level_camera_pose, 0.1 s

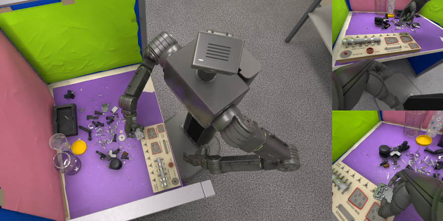R -88 1307 376, 66 69 -30, -74 53 -40, 22, tips 13 15 91, 14 61 92, 5 37 55, -8 35 49, -18 34 45. L 190 1344 303, 8 73 68, 88 -38 30, 81, tips 13 10 103, 18 -89 104, 3 -90 105, -11 -90 102, -24 -88 86. Base. Camera 1385, 4 93 36, 100 -4 0
R478827344566569470426553460022t500500500i500500500m500500500r500500500l500500500 L548836326508573568588462530081t500500500i500500500m500500500r500500500l500500500 B500500500

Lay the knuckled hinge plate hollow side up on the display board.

R492826336537583459407531478007t500502499i501495498r500501499l500500499
